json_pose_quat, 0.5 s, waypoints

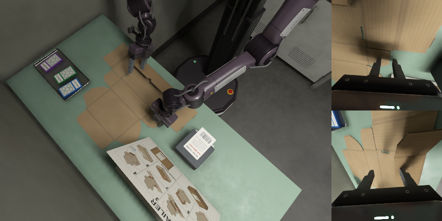R 495 -141 60, 53 14 -84, -84 1 -54, 69. L 595 108 28, 26 -12 -96, 0 99 -12, 30. Base. Camera 760 314 902, -24 -24 -94, -72 70 1
{"right": {"position": [0.495, -0.141, 0.060], "rotation": [0.246, -0.687, 0.667, -0.148], "gripper": 0.069}, "left": {"position": [0.595, 0.108, 0.028], "rotation": [0.129, -0.005, 0.990, -0.060], "gripper": 0.030}, "base": [0.000, 0.000, 0.000]}

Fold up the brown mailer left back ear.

{"right": {"position": [0.491, -0.142, 0.053], "rotation": [0.244, -0.689, 0.667, -0.147], "gripper": 0.070}, "left": {"position": [0.596, 0.105, 0.013], "rotation": [0.130, -0.004, 0.990, -0.054]}}
